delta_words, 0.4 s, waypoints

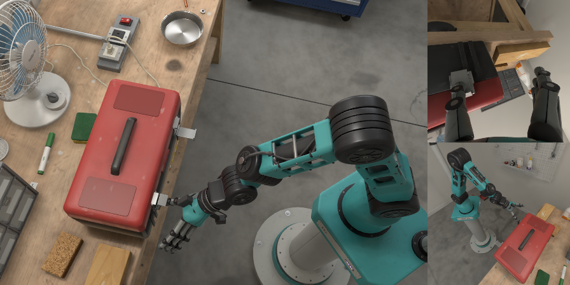R -80 999 240, -73 64 -25, 8 -27 -96, 106, tips 0 -64 122, 19 62 123, 0 62 123, -19 62 123. Camera 1152, 3 91 42, 100 -3 0

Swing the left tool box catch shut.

R left 11 up 3 away 3 tipaway 0
